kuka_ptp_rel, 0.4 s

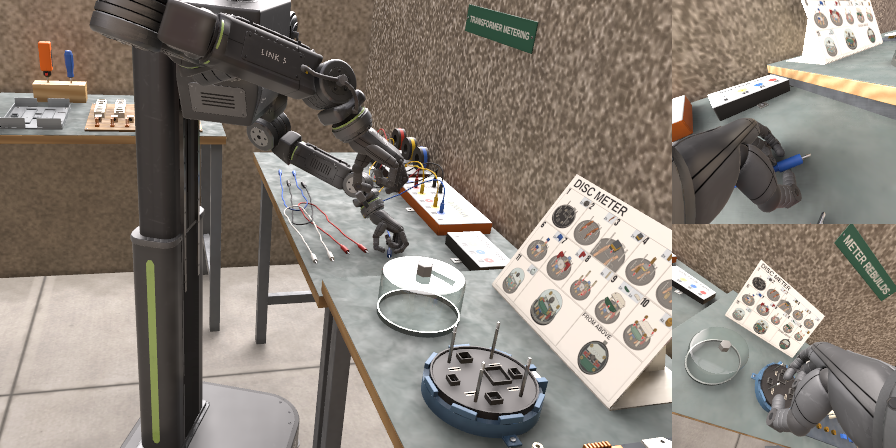R joints 22 111 -32 135 74 -38 39, 396 -344 351, 0 0 -100, 98 17 0, 12, tips 14 22 91, 14 57 92, 5 37 62, -8 34 55, -18 33 50. L joints -12 24 -17 94 36 -30 24, 414 158 2, 5 -53 -85, -99 -11 0, 12, tips 14 -22 91, 14 -56 92, 5 -37 62, -8 -34 55, -18 -33 50. Torso joints 865. Base. Camera 454 -1341 731, -11 91 -40, 98 16 8

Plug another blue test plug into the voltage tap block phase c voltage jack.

R: PTP_REL {A1 -0.07, A2 -0.08, A3 0.06, A4 -0.14, A5 0.10, A6 -0.01, A7 -0.15}
R: GRIP(11.8)
L: PTP_REL {A1 0.15, A2 -0.21, A3 -0.14, A4 -0.35, A5 -0.13, A6 0.14, A7 -0.05}
L: GRIP(12.1)
